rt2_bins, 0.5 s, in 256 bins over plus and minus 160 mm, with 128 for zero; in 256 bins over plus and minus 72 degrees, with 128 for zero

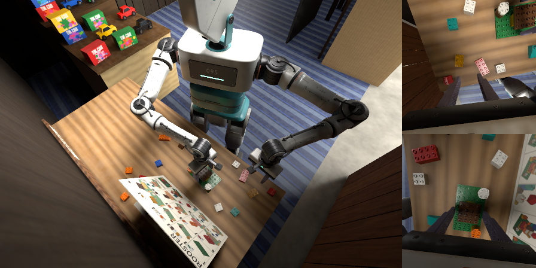R 429 51 38, 0 0 -100, 89 -45 0, 84. L 379 300 83, 0 0 -100, -46 -89 0, 52. Base. Camera 749 195 938, -50 -22 -84, -34 94 -4

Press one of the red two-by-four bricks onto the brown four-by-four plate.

0 129 107 156 128 128 128 88 123 98 114 128 128 151 152 128 128 128
